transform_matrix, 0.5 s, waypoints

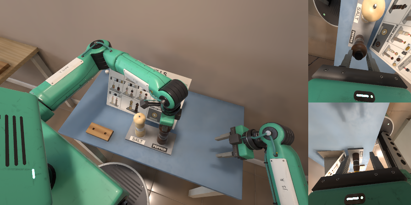R 482 -343 182, -22 45 -86, -90 -44 0, 60. L 431 -114 208, -1 -1 -100, 92 38 -1, 43. Base. Camera 158 -213 806, 46 28 -84, 57 -82 4
right matrix: 0.380 -0.898 -0.222 0.482 -0.777 -0.440 0.450 -0.343 -0.502 0.001 -0.865 0.182; gripper: 0.060
left matrix: -0.381 0.924 -0.012 0.431 0.925 0.381 -0.008 -0.114 -0.003 -0.014 -1.000 0.208; gripper: 0.043
base: 0.000 0.000 0.000

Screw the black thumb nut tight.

right matrix: 0.380 -0.898 -0.221 0.482 -0.777 -0.440 0.450 -0.343 -0.501 0.001 -0.865 0.182
left matrix: -0.961 0.276 -0.010 0.431 0.276 0.961 -0.011 -0.115 0.007 -0.013 -1.000 0.208; gripper: 0.038
